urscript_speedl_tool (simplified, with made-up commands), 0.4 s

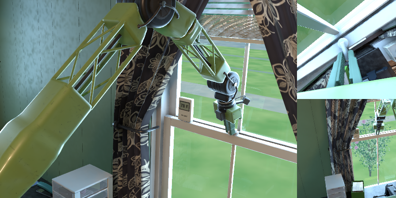R 338 467 1272, 26 93 27, 48 12 -87, 11. Base. Camera 1785, 1 25 97, 100 -2 0

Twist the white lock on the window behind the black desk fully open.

speedl(in_tool([0.010, -0.038, 0.009, 0.00, 0.00, 1.46]), a=5)
rq_move(235)
set_base([0.000, 0.000, 0.000])
